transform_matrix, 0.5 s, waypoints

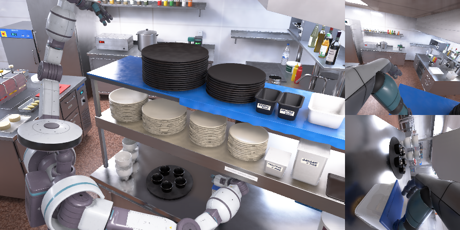R 909 -211 112, 64 38 -66, -46 89 6, 80, tips 20 8 153, 29 108 155, 6 108 154. L 552 531 1022, 51 -36 -78, -59 -81 -1, 119, tips 21 14 152, 30 -130 154, 6 -130 154. Camera -107 -1055 1327, 51 70 -49, 81 -58 1
right matrix: -0.610 -0.461 0.644 0.909 -0.270 0.886 0.378 -0.211 -0.745 0.057 -0.665 0.112; gripper: 0.080; thumb: 0.020 0.008 0.153; index: 0.029 0.108 0.155; middle: 0.006 0.108 0.154
left matrix: 0.626 -0.587 0.513 0.552 -0.460 -0.809 -0.365 0.531 0.629 -0.008 -0.777 1.022; gripper: 0.119; thumb: 0.021 0.014 0.152; index: 0.030 -0.130 0.154; middle: 0.006 -0.130 0.154

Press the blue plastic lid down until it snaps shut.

right matrix: -0.612 -0.461 0.642 0.910 -0.273 0.886 0.376 -0.210 -0.742 0.055 -0.668 0.101; thumb: 0.022 0.008 0.153; index: 0.030 0.108 0.155
left matrix: 0.626 -0.587 0.512 0.554 -0.461 -0.809 -0.364 0.531 0.629 -0.008 -0.778 1.022
